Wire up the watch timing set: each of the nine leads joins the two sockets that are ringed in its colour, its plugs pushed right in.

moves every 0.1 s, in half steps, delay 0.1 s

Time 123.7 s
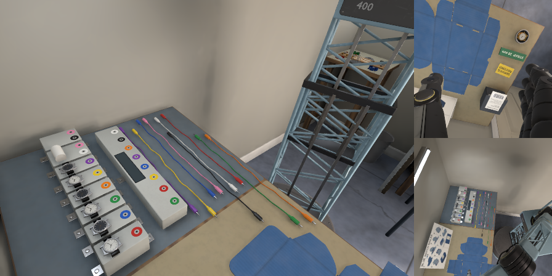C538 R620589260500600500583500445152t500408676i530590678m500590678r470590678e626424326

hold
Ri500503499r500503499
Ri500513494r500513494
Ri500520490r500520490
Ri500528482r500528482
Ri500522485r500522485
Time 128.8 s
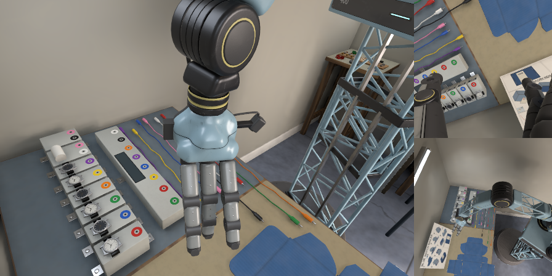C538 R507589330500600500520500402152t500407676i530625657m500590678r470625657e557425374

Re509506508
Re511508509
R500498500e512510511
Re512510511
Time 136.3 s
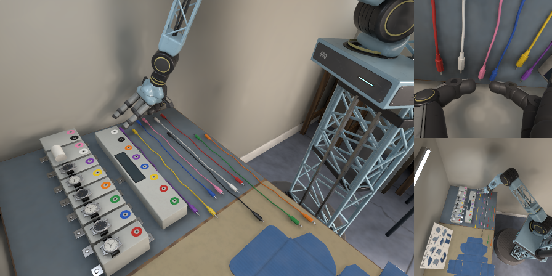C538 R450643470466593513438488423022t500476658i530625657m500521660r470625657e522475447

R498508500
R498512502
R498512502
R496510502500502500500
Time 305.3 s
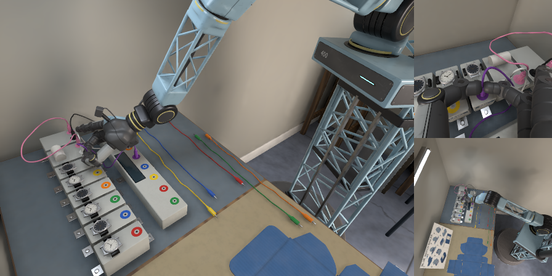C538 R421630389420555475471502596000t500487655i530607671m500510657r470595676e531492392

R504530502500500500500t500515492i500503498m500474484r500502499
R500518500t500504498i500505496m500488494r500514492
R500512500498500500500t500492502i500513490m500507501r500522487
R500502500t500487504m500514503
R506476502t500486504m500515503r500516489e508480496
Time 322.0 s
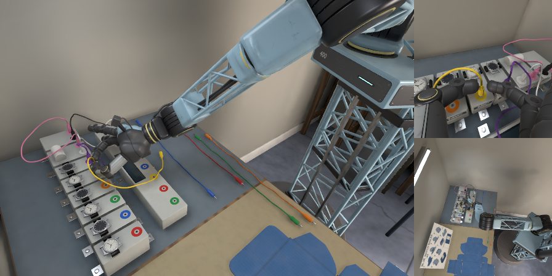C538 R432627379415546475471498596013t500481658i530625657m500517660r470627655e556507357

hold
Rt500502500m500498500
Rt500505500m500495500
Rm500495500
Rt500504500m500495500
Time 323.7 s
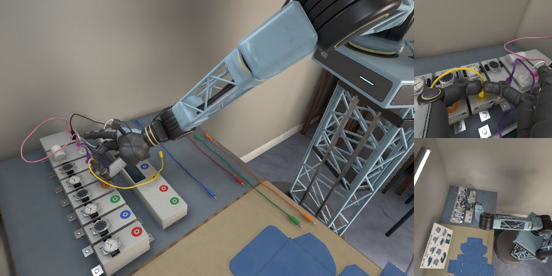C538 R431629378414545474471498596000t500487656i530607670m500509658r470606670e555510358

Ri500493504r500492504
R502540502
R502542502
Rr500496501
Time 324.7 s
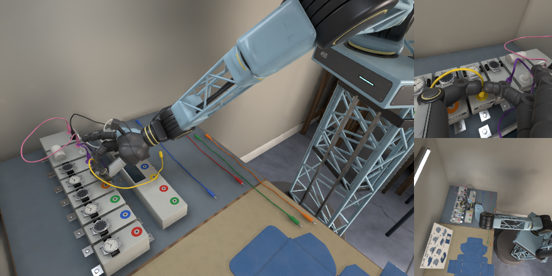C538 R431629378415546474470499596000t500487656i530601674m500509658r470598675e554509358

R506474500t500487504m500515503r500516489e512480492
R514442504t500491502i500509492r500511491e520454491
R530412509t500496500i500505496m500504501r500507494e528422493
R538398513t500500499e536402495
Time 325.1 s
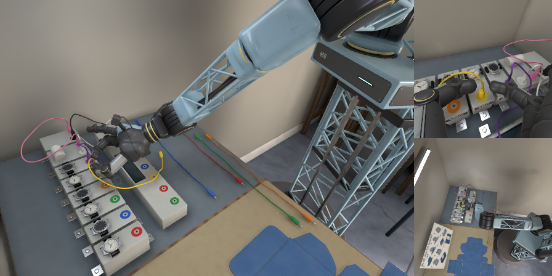C538 R433624378415546474470499596024t500475658i530622659m500523660r470622660e556504358

R540396513502504498500t500501500m500499500r500504497e544400495
R540404513508512496500m500499500
R534424511516524492500r500502498
R530444511522536489500
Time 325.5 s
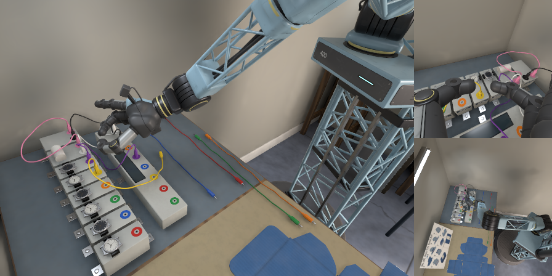C538 R441603381414547478474497596025t500475658i530625657m500523660r470624658e565484356

R528458511526542487500
R530466513526544485500
R530472515524544483500
R528480519521544479500
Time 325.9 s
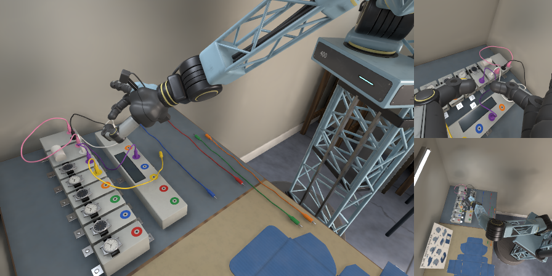C538 R447594385417556509499482598024t500475658i530625657m500523660r470625657e583477347

R525486521519544474500
R523490525517544472500e508522488
R523494527513544470500e484516502
R523498531511544468500e462510513
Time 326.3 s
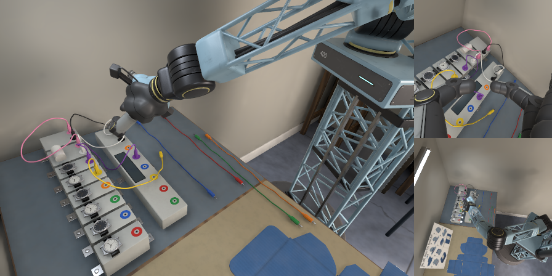C538 R453591390435565539523468592024t500475658i530625657m500523660r470625657e592481342

R523504529507544466500e443510523
R519506531501546464500e425504536
R519508531495546464500e413502548
R517510534493544464500e407504556
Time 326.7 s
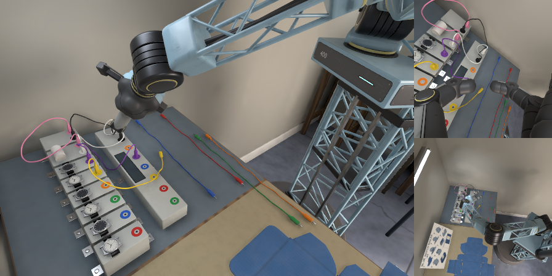C538 R458591396467574558542456580024t500475658i530625657m500523660r470625657e582483346

R517512534489544466500e404506561
R517514534483546470500e406500570
R517516534479546471500
R517518534475546473500
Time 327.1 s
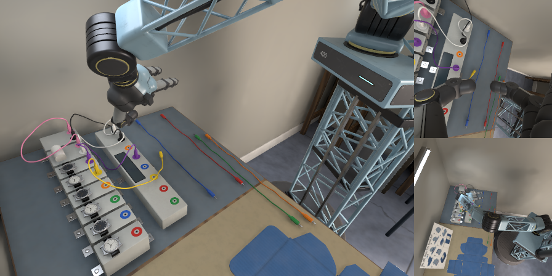C538 R463594402503582557555451568024t500475658i530625657m500523660r470625657e564484357

R517520532473546477500
R517522532470546483500
R519524535468546489500
R519528535468548493500
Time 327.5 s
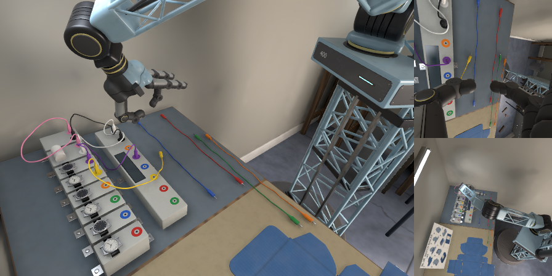C538 R467598408531588536568453557024t500475658i530625657m500523660r470625657e548483373

R517534530468548499500
R515538526472548505500
R515540524476548511500
R517544522480550515500
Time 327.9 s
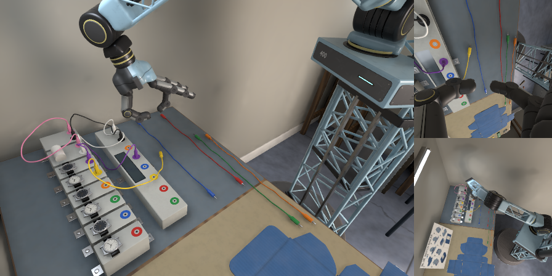C538 R471605414538592505584463540024t500475658i530625657m500523660r470625657e539478387

R514548518484550518500
R512554512489550520500
R510568508494542518500e494502508
R506590506498524512500e482536502
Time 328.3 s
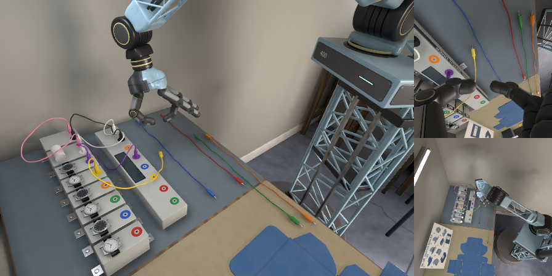C538 R474615417524595483597477510024t500475658i530625657m500523660r470625657e537473394

R502604504500510504500e472562503
R498604502e470570505
R500586500e476558505
R502560500e484542504
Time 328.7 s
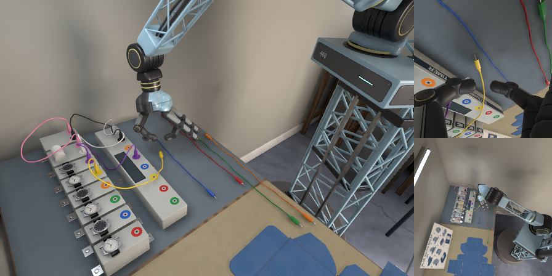C538 R474635418518596479598482499024t500475658i530625657m500523660r470625657e532484395

R500536500e492524502
R500514500e498510498
hold
hold
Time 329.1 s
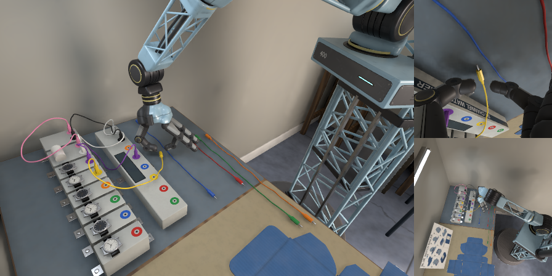C538 R474644418517596479598482499024t500475658i530625657m500523660r470625657e530491395

hold
R500502500500498500500
R500506502500494502500
R498510504500490502500
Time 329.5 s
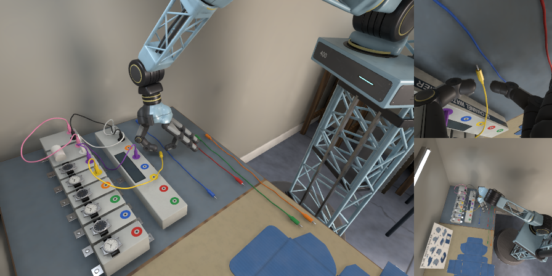C538 R474644418517596479598482500024t500475658i530625657m500523660r470625657e530491395

R498512504500490500500
R498512502500492500500
R500512500
R500510500
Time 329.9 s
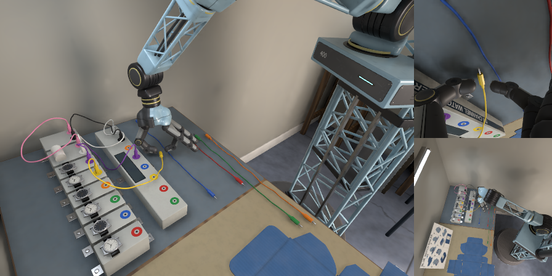C538 R474647418518596481598483506024t500475658i530625657m500523660r470625657e529493396

R500510500
R500510500
R500512500
R500510500
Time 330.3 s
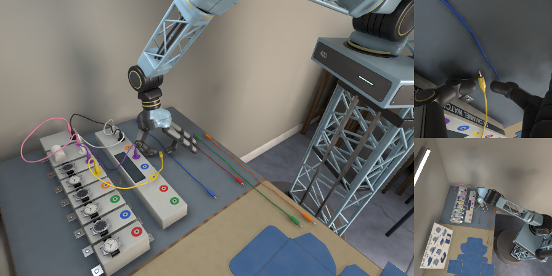C538 R474649418518596481598483506024t500475658i530625657m500523660r470625657e529494396

R500506500
hold
hold
Rt500502500m500497500
Rt500504500m500495500
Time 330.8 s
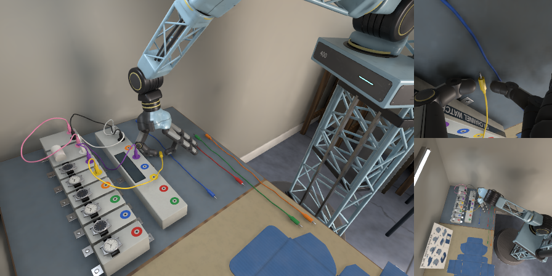C538 R474650418518596481598483506024t500475658i530625657m500523660r470625657e528495396

Rt500504500m500495500
Rt500504500m500495500
Rt500503500m500495500
Rt500503500m500495500
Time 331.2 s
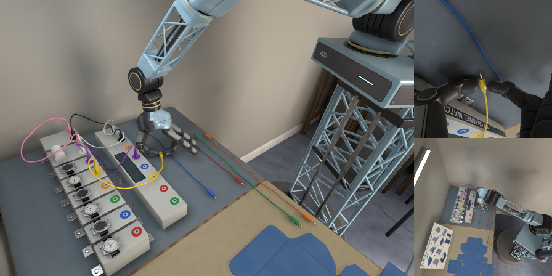C538 R474650418518596481598483506014t500479658i530625657m500517660r470625657e528495396

Rt500504500m500495500
Rt500504500m500495500
Rt500504500m500495500
Rt500500499m500499499
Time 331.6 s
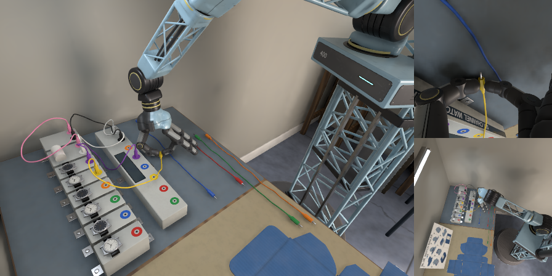C538 R474650418518596481598483506006t500483658i530625657m500512661r470625657e528495396

Rt500501498i500498502m500496497r500498502
Rt500502498i500494505m500496497r500494505
Rt500504498i500493506m500495497r500493506
Ri500493506m500494497r500493506
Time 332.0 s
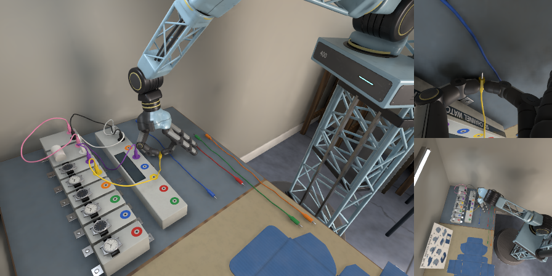C538 R474650418518596481598483506005t500483658i530621660m500511660r470622660e528495396

Ri500492506m500493497r500492506
Rt500505497i500492506r500492506
Rt500506497i500493505m500492496r500492506
Ri500492505m500491495r500492505
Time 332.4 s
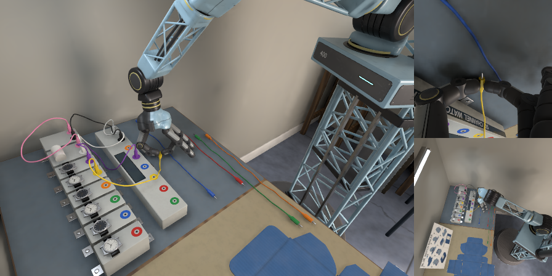C538 R474650418518596481598483506004t500483658i530612667m500511660r470613667e528495396

hold
Ri500494504
Ri500493504r500495503
Rr500493503
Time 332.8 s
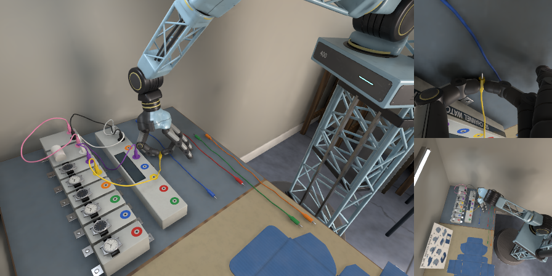C538 R474650418518596481598483506004t500483658i530605672m500511660r470605671e528495396

Ri500497501r500494503
R502494500t500509495m500486492r500498501
R504478502500498500500i500502498r500503498
R512462504500490502500t500510494i500505497m500485491r500506497
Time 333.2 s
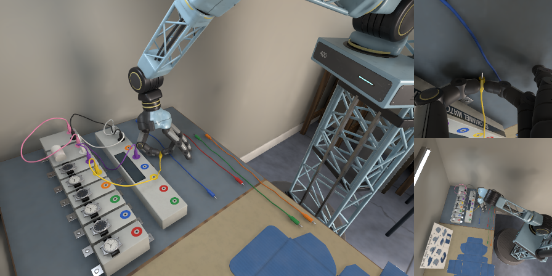C538 R474649418518596481598483506004t500483658i530601674m500511660r470600674e528495396

R526454511502472506500t500511494i500506497m500484491r500506496
R540458515504458508500i500505497m500483490r500505497
R546466515504454510500t500512493m500482489r500503498
R548478517504454510500e526454485
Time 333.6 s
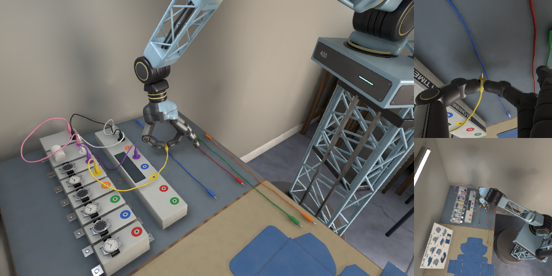C538 R480641421517598486595488527004t500483658i530606670m500511660r470606670e532485395

R551488521506454508500t500513492m500481488
R550502517506454508500
R538524513504458508500i500499501m500480487r500499501
R524538511504468506500
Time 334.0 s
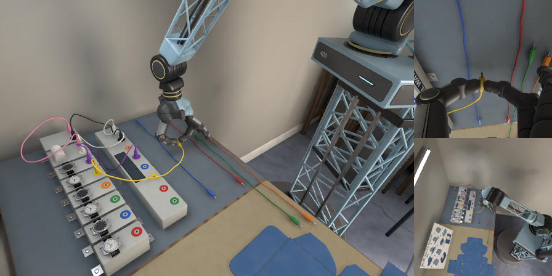C538 R490640425513599494582493557004t500483658i530607670m500511660r470607670e537477393

R512540506502484502500t500514491i500498501m500478486r500498501
R504530500
R500514500t500515490i500498501m500477484r500498501
hold
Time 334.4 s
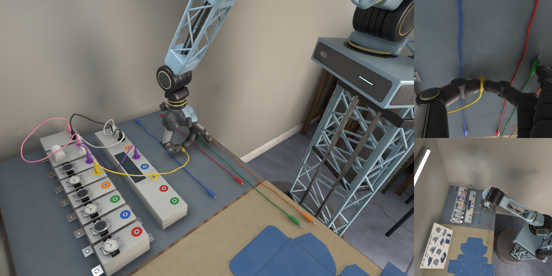C538 R492647426512599496575493566004t500483659i530605671m500510661r470605671e535479394

Rt500516489i500498502m500476483r500498501
hold
Rt500517489i500497502m500475482r500498501
hold
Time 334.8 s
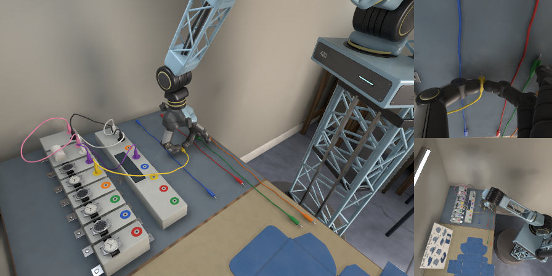C538 R492647426512599496575493565004t500483659i530605671m500511661r470603672e535480394

R500502500t500518488i500498501m500474481r500498501
R500508500i500497501m500473480r500498501
R500512500500500502500
R500500500500500500500t500519487i500495503m500472479r500498501
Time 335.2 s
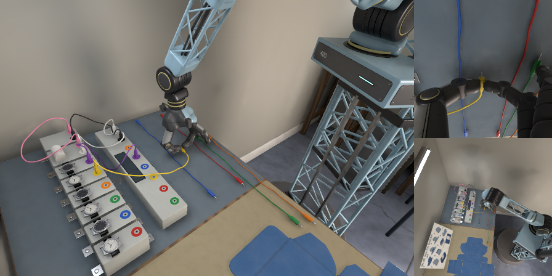C538 R492647426512599497576493565004t500483659i530606671m500511661r470601673e535480393

Ri500492504m500471478r500497502
hold
Rt500520486i500494503m500470477r500497501
hold
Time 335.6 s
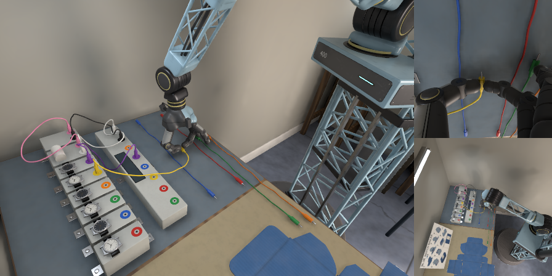C538 R492647426513599497576492565004t500483659i530602672m500510660r470599674e535481393

Rt500521485i500494503m500469476r500498501
hold
hold
Rt500522484i500494503m500469475r500498501
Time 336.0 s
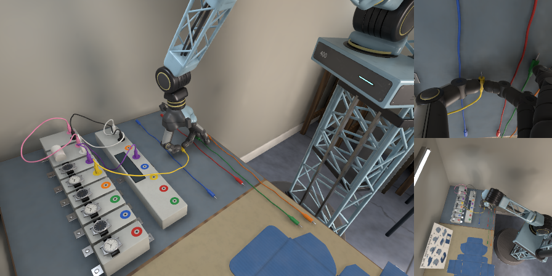C538 R492647426513599497576492565004t500483659i530601673m500510660r470597675e535481393

Rt500519487i500495503m500472480
Rt500508495i500498501m500487493r500499500
R500502500498500504500t500499500i500500499m500499500r500501500
Ri500499500m500501500
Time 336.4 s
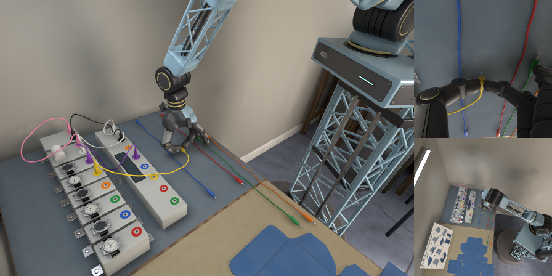C538 R492647426513599498576492565004t500483659i530601673m500510661r470595676e535481392

Rt500499500i500499501
Rt500498500m500502500
Rt500497500m500503500
Rt500494500i500502499m500507500r500506496
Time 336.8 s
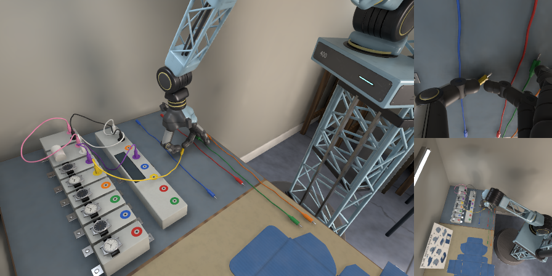C538 R492647426511599497576493565006t500482659i530604672m500511661r470597676e535480393

Rt500493499i500512492m500509499r500515491
Rt500496499i500516489r500517490
Ri500517487r500519487
Rm500502500r500514490
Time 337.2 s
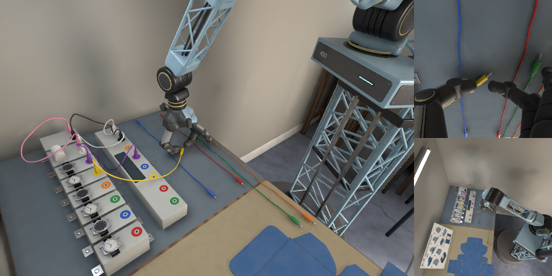C538 R492647426511599497576493565020t500476658i530616664m500520660r470611667e535480393

Ri500506495r500510492
hold
Rt500501500r500502498
Ri500501500
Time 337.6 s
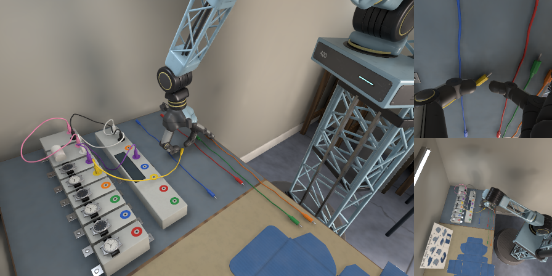C538 R492647426511599497576494565021t500476658i530624657m500521660r470623658e535480394

Rr500501499
R500496500
R500488500
R500478500
R500472500
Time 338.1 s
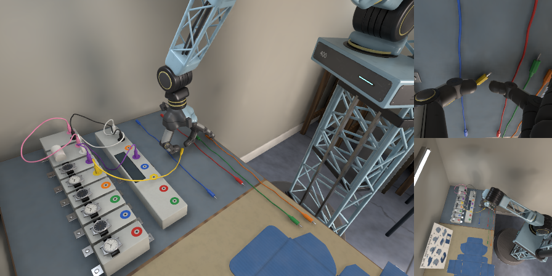C538 R492646426511599497576494565021t500477658i530625657m500521660r470624657e535479394

R500478500
hold
hold
hold
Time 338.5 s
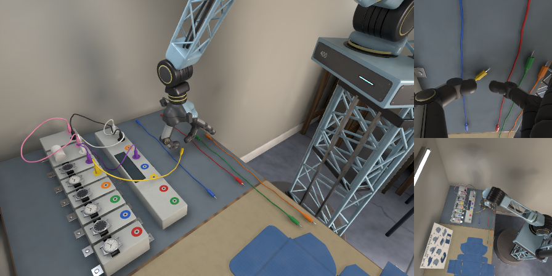C538 R492642426511599497576494565021t500477658i530625657m500521660r470624657e537476393

R500480500t500499500m500501500
R500462500500494498500
R498464500502476494500
R498482500504458490500t500499500m500501500
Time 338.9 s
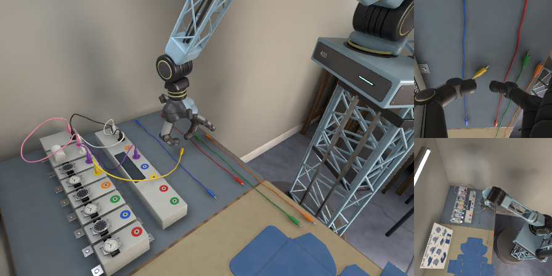C538 R492637426512599497573493568022t500476658i530625657m500522660r470624657e538473393

R496494498506448490500
R498496498506446488500
R500494498506446488500
R498496498506446488500
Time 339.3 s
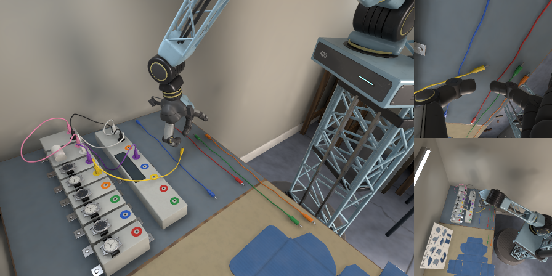C538 R492635426519598507543485589023t500476658i530625657m500522660r470624657e540474389

R498496496506446490500
R500496498506448490500
R500500498504448488500
R500504496506446488500e513516472
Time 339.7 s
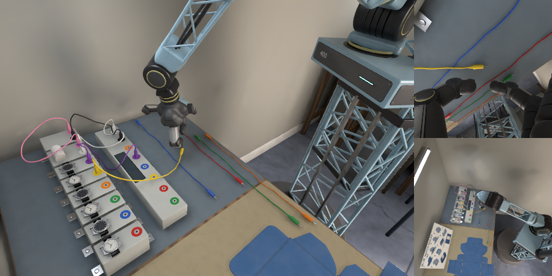C538 R492635425521596519504480598023t500476658i530625657m500522660r470624657e542476385

R500506496506446490500
R500506494506448490500
R500506496506448490500
R500508498506446488500
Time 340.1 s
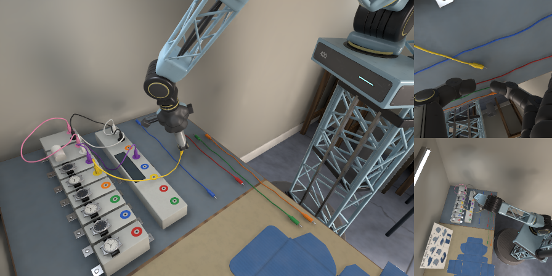C538 R492636425520593531465477591023t500476658i530625657m500522660r470624657e544479380

R502508498506446488500
R502508498506448490500
R502506498506448490500
R502506498504446490500
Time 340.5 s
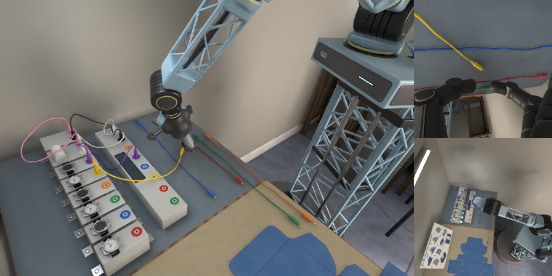C538 R492637425513590541431478570023t500476658i530625657m500522660r470624657e547481375

R502506498504446490500
R502508500506448490500
R502514498506454490500
R504520498504462492500
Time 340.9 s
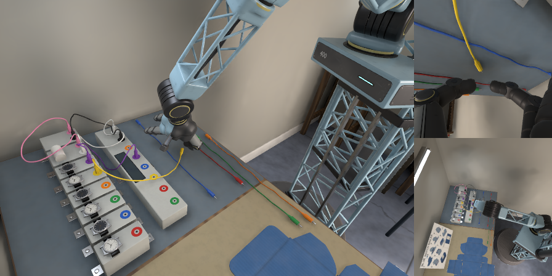C538 R492639424503588547409483537023t500476658i530625657m500522660r470624657e550481371

R500528500502478496500
R500530502
R500520500
R500508500
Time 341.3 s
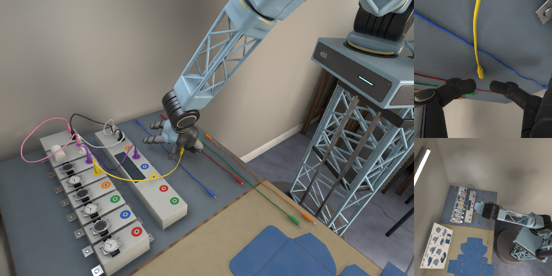C538 R492645424499587549404485524023t500476658i530625657m500522660r470624657e550485369

hold
hold
hold
R500504502
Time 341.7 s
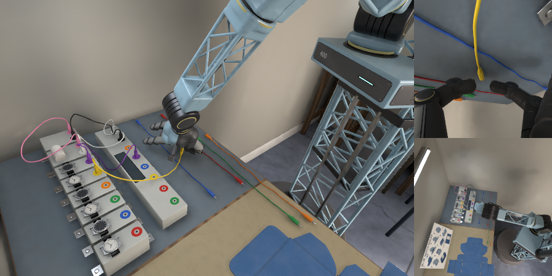C538 R492645424499587549404485525023t500476658i530625657m500522660r470624657e550486369

R500508504500500502500
R502510504
R502510502
R500512502
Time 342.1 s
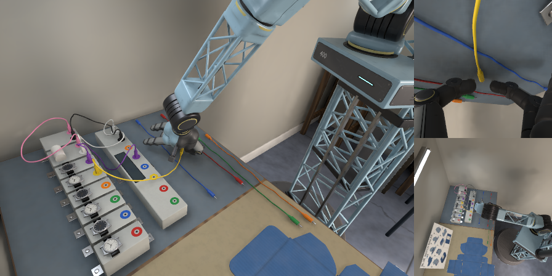C538 R492646425498587549404484525023t500476658i530625657m500522660r470624657e550487368

R500512502
R500512500
R500510500
R500510500
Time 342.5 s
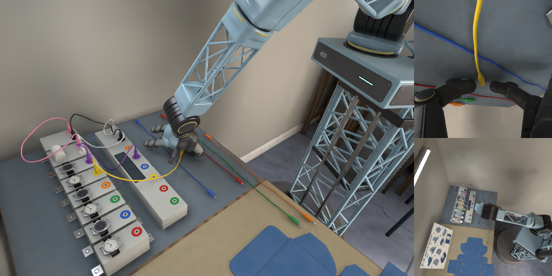C538 R492649425498587549404484525023t500476658i530625657m500522660r470624657e549490368

R500508500
hold
R500500500
Rt500499501
hold
